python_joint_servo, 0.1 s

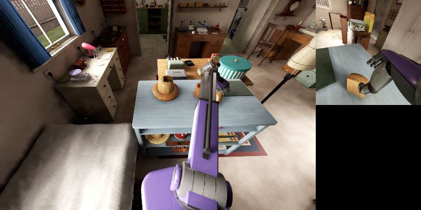R joints 29 96 220 -47 -98 125, 593 -488 179, 15 -40 -90, -89 -46 6, 63, tips 15 9 122, 21 86 123, 4 86 123, -12 87 120, -27 87 105. Torso joints 626. Base. Head -12 49. Camera 30 148 755, 65 -13 -75, -20 -98 0
arm.servo_j([0.511, 1.672, 0.220, -0.823, -1.711, 2.189])
arm.gripper.move(0.063)
arm.move_thumb(0.015, 0.009, 0.122)
arm.move_index(0.021, 0.086, 0.123)
arm.move_middle(0.004, 0.086, 0.123)
arm.move_ring(-0.012, 0.087, 0.120)
arm.move_little(-0.027, 0.087, 0.105)
torso.move(0.626)
base.move(0.000, 0.000, 0.000)
head.move(-0.201, 0.849)

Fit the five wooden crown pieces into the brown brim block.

arm.servo_j([0.511, 1.670, 0.221, -0.823, -1.710, 2.188])
arm.move_index(0.021, 0.087, 0.123)
arm.move_ring(-0.012, 0.086, 0.120)
arm.move_little(-0.027, 0.088, 0.105)
